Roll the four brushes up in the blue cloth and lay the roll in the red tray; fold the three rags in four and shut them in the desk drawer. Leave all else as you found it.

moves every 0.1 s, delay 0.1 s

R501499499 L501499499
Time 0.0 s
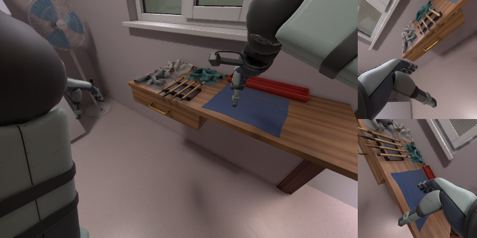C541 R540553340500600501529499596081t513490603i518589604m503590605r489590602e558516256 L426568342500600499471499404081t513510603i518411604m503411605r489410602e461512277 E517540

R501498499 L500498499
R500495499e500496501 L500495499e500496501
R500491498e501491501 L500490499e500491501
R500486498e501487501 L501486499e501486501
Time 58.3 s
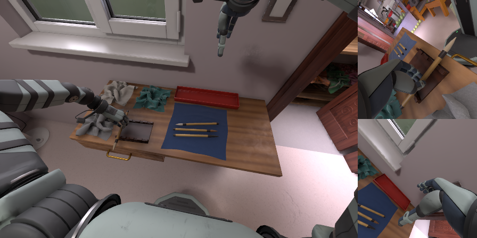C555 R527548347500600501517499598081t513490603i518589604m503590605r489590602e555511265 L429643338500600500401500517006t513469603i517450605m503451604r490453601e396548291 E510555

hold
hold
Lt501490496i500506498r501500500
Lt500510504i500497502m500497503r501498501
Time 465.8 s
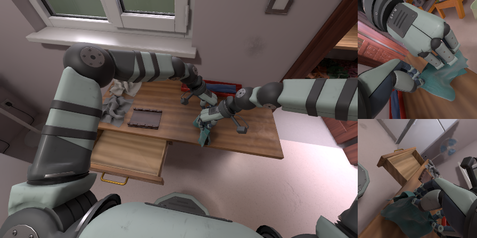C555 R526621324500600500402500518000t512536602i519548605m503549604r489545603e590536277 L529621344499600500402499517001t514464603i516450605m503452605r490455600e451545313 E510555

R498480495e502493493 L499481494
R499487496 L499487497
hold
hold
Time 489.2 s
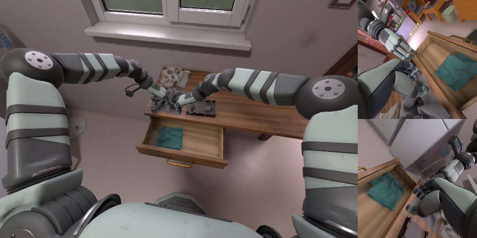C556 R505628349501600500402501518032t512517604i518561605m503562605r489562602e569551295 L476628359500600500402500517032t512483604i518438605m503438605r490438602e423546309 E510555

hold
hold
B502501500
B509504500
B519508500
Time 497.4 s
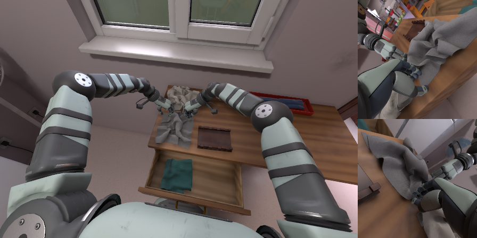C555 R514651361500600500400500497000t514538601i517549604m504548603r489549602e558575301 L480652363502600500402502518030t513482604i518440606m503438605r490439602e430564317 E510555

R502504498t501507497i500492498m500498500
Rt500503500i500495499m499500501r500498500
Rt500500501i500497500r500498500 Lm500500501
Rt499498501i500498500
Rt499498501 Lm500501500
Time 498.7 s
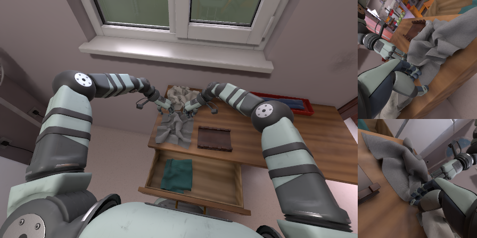C555 R514651361500600501400500497003t513532604i518547605m503548605r489544602e558574301 L480652363502600500402502519030t513482604i518440605m503439605r490439602e430564317 E510555

Rt503523488i499487494m501494497 Lt500497500i500502500m500501500r500504500
R502504498 Lt501488498i500506499m500503499r500506500
Rt503522489m500495498r500499500 L500503499t502478494i500512497m500506498
Rm500495498 Lt503472490i499515495m500508497r500503500
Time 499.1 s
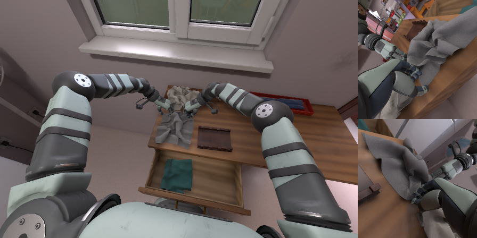C555 R514651361500600500400500497000t513536603i517546604m504545603r489544602e558574301 L480652363503600500402503519026t513480604i518441605m503441605r490442602e430564317 E510555

Ri500486494 Li499513496m500507498r500503500
R502504499500500500500 L500502499t501492497i500507498m500504500r500504500
L500503499t500497500i500504500m500501501
Lt499501501i500503500r500504500
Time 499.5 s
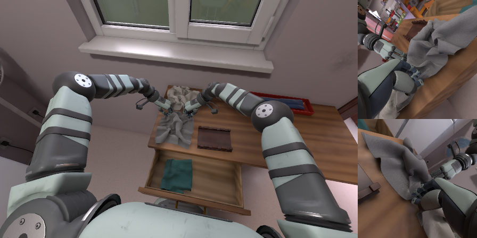C555 R514651361500600501400500497000t513536603i518546604m504545604r489543602e558575301 L481652363503600500402503519000t514462600i517450603m503448603r490447602e430564317 E510555

Lt499503502i500502501m500500501
R501504497 Lt499503502i500501501m500500501r500503500
Lt500504502i500499501m500499501r499500500
Lt499508503i500496502m500499502r500497500
Lt499507502r500496500
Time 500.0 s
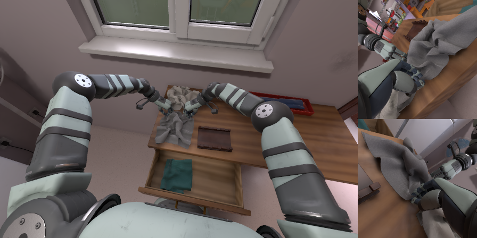C555 R514651361500600501400500497000t514536603i519546604m504545604r489543602e558575301 L481652363503600500402503519004t513467603i517452604m503449604r490451602e430564317 E510555

L499503499t499503501r500502500
R501505498 Lt500498501i500501501m500503501r500504500
Rt502522488 Li500503501m500504501r500505500
Lt500496500i500504500m500505500r500505500
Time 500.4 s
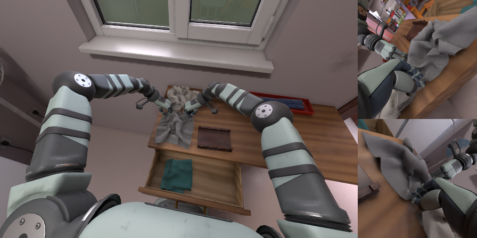C555 R514651361500600501400500497000t514536603i519546604m504545604r489543602e558575301 L481652363503600500402503519006t513469604i517452605m503450605r490452602e430564317 E510555

R501504497 Lt500495500i500505500m500505500r500505500
Lt500495500i500505500m500505500r500505500
L498504499t500494500m500506500r500505500
R501505498 L498504499t500498499i500501499m500506499r500505500
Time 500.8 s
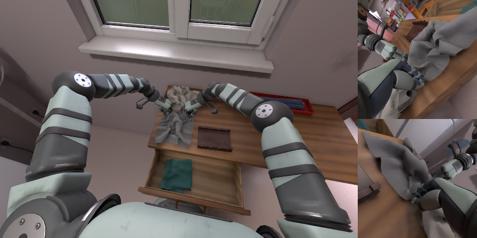C555 R514651361500600501400500497000t514536603i519546604m504545604r489543602e558575301 L481651363503600500402503519001t513468606i517455606m503455606r489458602e430564317 E510555

L498504499t500490497i500507498m500503498
Lt501478492i499513495m501506497
R501504498 Lt503468486i498518492m501508495
Lt504466484i498520491m501510495
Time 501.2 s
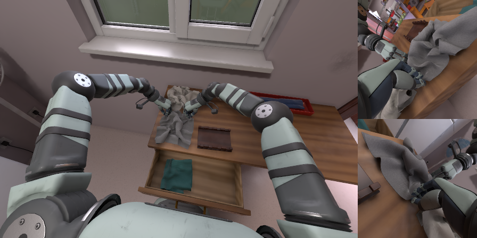C555 R514651361500600501400500497000t514536603i519546604m504545604r489543602e558575301 L481651363503600500402503519000t513467606i518455606m504456606r489462602e430564317 E510555

hold
L499503498
hold
hold
hold
L499504498
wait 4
R501501497499501499500 L500500498499499501500
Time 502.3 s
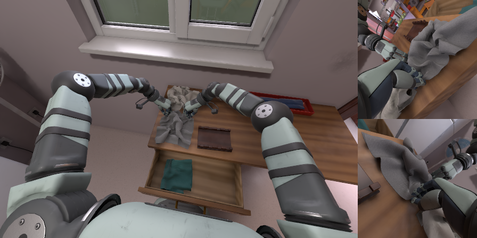C555 R514651361500600500400500497000t514536603i519546604m504545604r489543602e558575301 L480651363503600500402503519000t513466606i518455606m505455606r489462602e430564317 E510555

R501497497499502499500 L500496498
R501492497500502499500r500499500 L500492498m499511494
R500487496500503500500m500494498 L500487498500499501500
R500484495500506500500 L499484497500498501500
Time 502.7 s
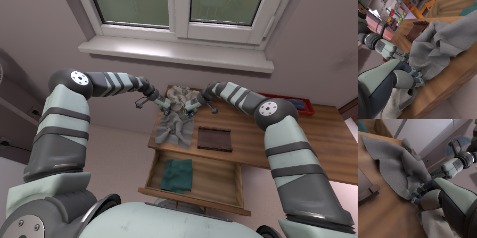C556 R514649360501600500400501500000t514536603i519546604m504545604r489542602e559572300 L480649362502600499402502518000t513466606i518455606m505455607r489462602e429562315 E510555

R500483494500509500500 L497483497500497501500
R500481493500511500500 L495481498500497501500
R499478491500512500500i498485494 L494478498500496501500
R499476491500512500500 L492476497500496501500
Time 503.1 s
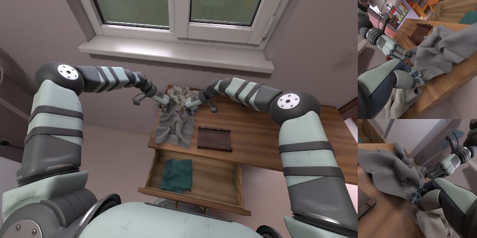C556 R513642358501600499401501513000t514536603i519546604m503544604r489542602e565564299 L479642362501600499401501514000t513466606i518455606m505455607r489462602e427556314 E510555

R498475491500511500500i496486494 L491476497500496501500
R500475492500509500500t502522489i493488495m501494497r500499500 L491475496500496501500
R501474493500507500500 L491474496500495500500
R503473493500506500500i495487494 L491473496500495500500
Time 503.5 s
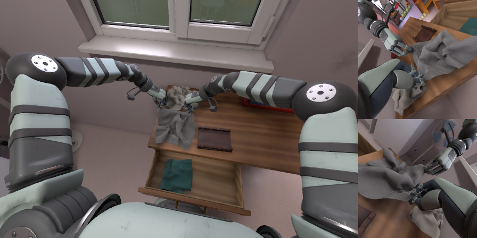C556 R513631355501600499404501528000t513538602i521545605m504545604r489541602e571554295 L475632361499600499400500507000t513466606i518455606m505455607r489462602e423549310 E510555

R504471493500505500500i496485493m500493497 L491472496500495500500
R505470493500505500500 L491470496500495500500
R506470494500505500500e509487491 L491470496500494500500
R506471495500505500500 L492470497500495500500
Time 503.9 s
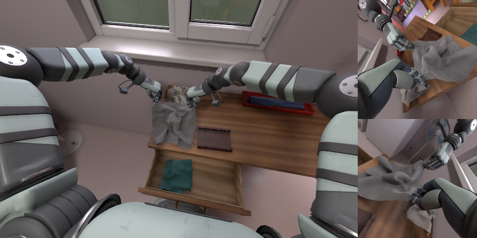C556 R514619352501600499407501536000t512539602i517546605m503545605r489541602e574545291 L471620360500600499400500500000t513466606i518455606m505455607r489462602e418541305 E510555

R506471496500505500500r500499500 L492470498500495500500
R506470497500505500500t504521489 L493469499500495500500
R506470497500505500500 L494470498500495501500
R506470496500505500500i499483492 L495470498500495501500e496492491
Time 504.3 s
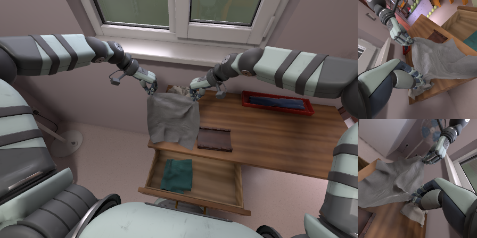C556 R517606351500600500410501543000t512539602i517547606m503545605r489540602e578539286 L467607359500600499400500492000t513466606i518455606m505455607r489462602e414535299 E510555

R507471497500505500500 L496471499500495500500e496494493
R506473498m501492496 L498473499500496500500
R506475499499502500500t503522488m501491496 L499474500
R507477500500502500500 L499476501500498500500
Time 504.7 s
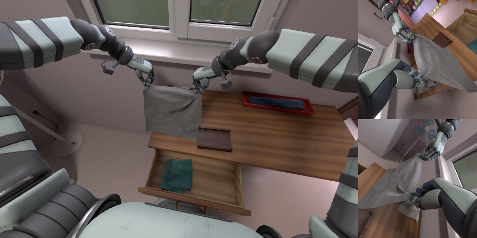C555 R519596351500600500412500548000t513539603i521546606m503546605r489540602e579533282 L466596359500600499401500486000t513466606i518455606m505455607r489462602e413531294 E510555

R507478500500502500500 L499477501500498500500
R507479499500502499500 L499478500
R506480500500502499500 L499480501500498501500
R505488500 L498488500
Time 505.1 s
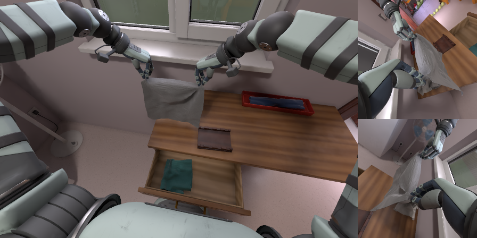C555 R520585351500600500413500550000t513539603i521547606m504548607r489540602e578529279 L466585360500600499401500484000t513466606i518455606m505454607r489462602e414528292 E510555

hold
L498500500
hold
hold
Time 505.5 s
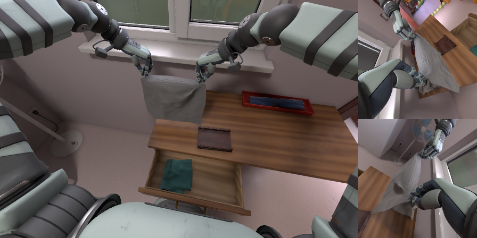C555 R520582351500600499413500550000t513539603i521547606m504549607r489540602e577528278 L466583360500600499401500483000t513466606i518455606m505454607r489462602e415526291 E510555

hold
hold
hold
hold
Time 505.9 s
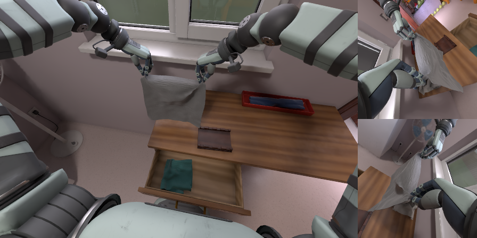C555 R520582351500600499413500550000t513539603i521547606m504549607r489540602e577528278 L466583360500600499401500483000t513466606i518455606m505454607r489462602e415526292 E510555

hold
hold
hold
hold
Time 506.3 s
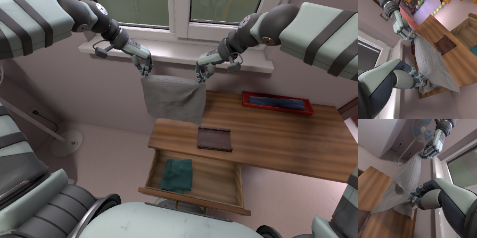C555 R520582351500600499413500550000t513539603i521547606m504549607r489540602e577528278 L466583360500600499401500483000t513466606i518455606m505454607r489462602e415526292 E510555

hold
hold
hold
hold
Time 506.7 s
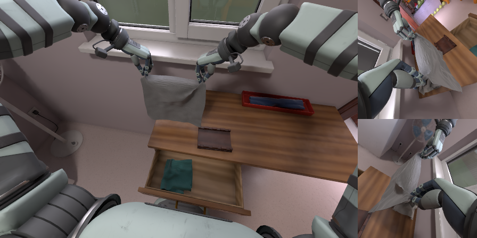C555 R520582351500600499413500550000t513539603i521547606m504549607r489540602e577528278 L466583360500600499401500483000t513466606i518455606m505454607r489462602e415526292 E510555

hold
hold
hold
hold
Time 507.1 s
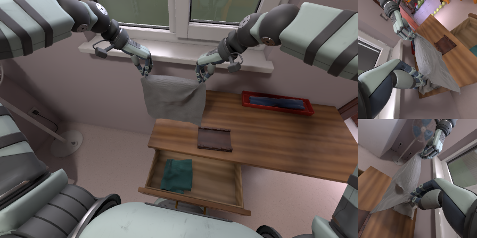C555 R520582351500600499413500550000t513539603i521547606m504549607r489540602e577528278 L466583360500600499401500483000t513466606i518455606m505454607r489462602e415526292 E510555

hold
hold
hold
hold
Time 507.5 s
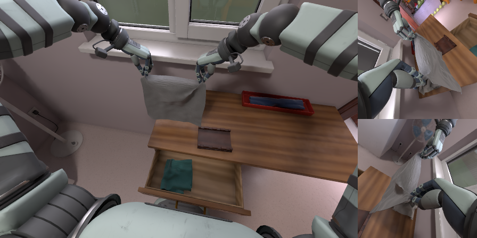C555 R520582351500600499413500550000t513539603i521547606m504549607r489540602e577528278 L466583360500600499401500483000t513466606i518455606m505454607r489462602e415526292 E510555

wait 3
R502501499 L500501499
R500501499 L501501499
R499501500 L502501499
R499501500 L503500499
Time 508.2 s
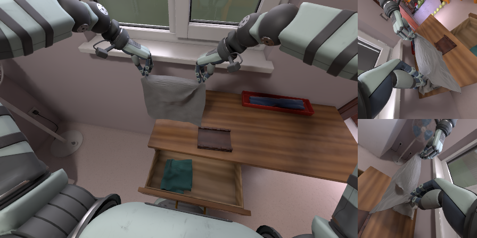C555 R520582351500600499414500550000t513539603i521546606m504548607r489540602e577528279 L466583360500600499401500483000t513466606i518455606m505454607r489462602e415526292 E510555

hold
R501501499
L501500498
hold
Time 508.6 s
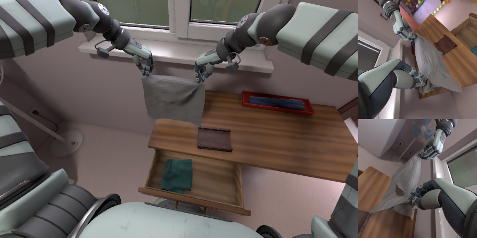C555 R519583351500600499414501551000t513539603i521546606m504547607r489540602e576528279 L467583360499600499401499483000t513466606i518455606m505454607r489462602e415526292 E510555

hold
L500500499
hold
hold
hold
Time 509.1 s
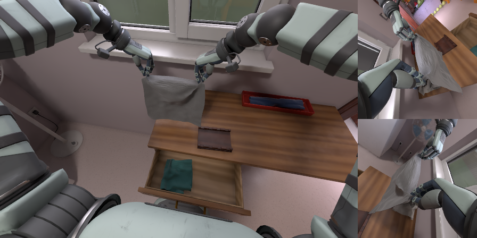C555 R520583351500600499414501551000t513539603i521546606m504547607r489540602e576528279 L467584360499600499401499483000t513466606i518455606m505454607r489462602e415526292 E510555

hold
hold
hold
hold
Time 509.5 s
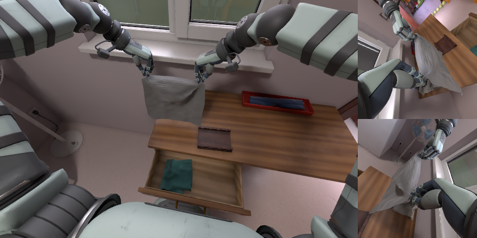C555 R519583351500600499414501551000t513539603i521546606m504547607r489540602e576528279 L467584360499600499401499483000t513466606i518455606m505454607r489462602e415526292 E510555

hold
R501491501 L501490501
R501482503 L502481503501500500500
R501478505 L502477503
R502480504 L502479503501501500500
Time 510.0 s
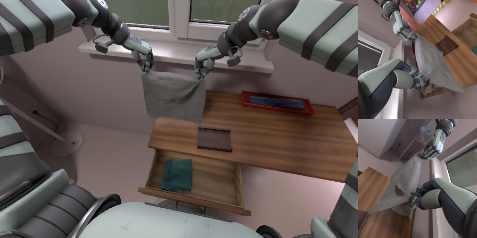C556 R519578353500600499414501551000t513539603i521546606m504547606r489540602e575527279 L467579361499600500401499483000t513466606i518455606m505454607r489462602e416525292 E510555

R501487502 L502487502
R501495500
R501499499
hold
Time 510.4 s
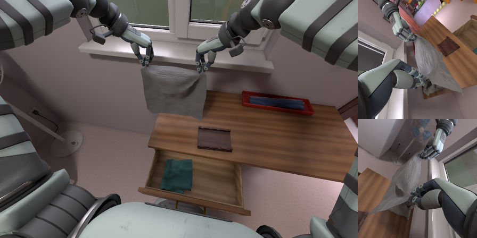C555 R520574354500600499414501551000t513539603i521546606m504547606r489540602e572525279 L468575362500600500401500484000t513466606i518455606m505454607r489462602e419524292 E510555

hold
L500499498
B500497500
B501490500
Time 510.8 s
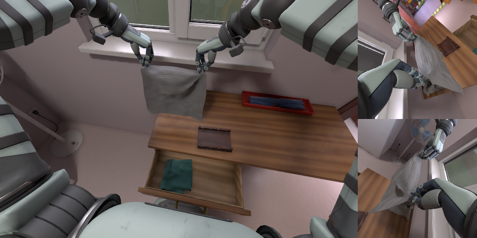C555 R520574354500600499414501551000t513539603i521546606m504547606r489540602e572525279 L468575362500600500401500484000t513466606i518455606m505454607r489462602e418524292 E510555

B502480500
B503470500
B503460500
B504452500
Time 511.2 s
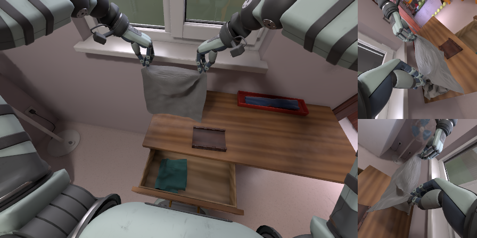C556 R521574354501600499414501551000t513539603i521546606m504547606r489540602e575525278 L469575362500600500401500484000t513466606i518455606m505454607r489462602e421524292 E510555

B505445500
B506439500
B506435500
B506432500
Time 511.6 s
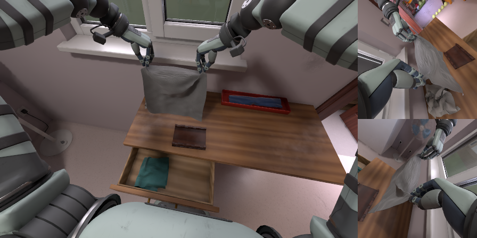C555 R520574354500600499414501551000t513539603i521546606m504547606r489540602e573525279 L468575362500600500401500484000t513466606i518455606m505454607r489462602e419524292 E510555

B506431499
B506431499
B506433500
B506437500
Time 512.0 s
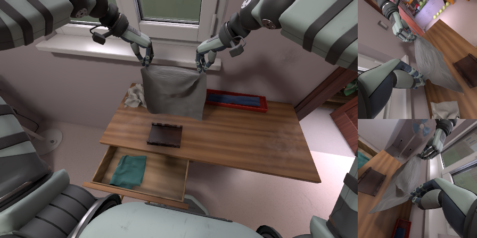C555 R520574354500600499414501551000t513539603i521546606m504547606r489540602e572525279 L468575362500600500401500484000t513466606i518455606m505454607r489462602e418524292 E510555

B505441500
B505447500
B504455500
B503463500
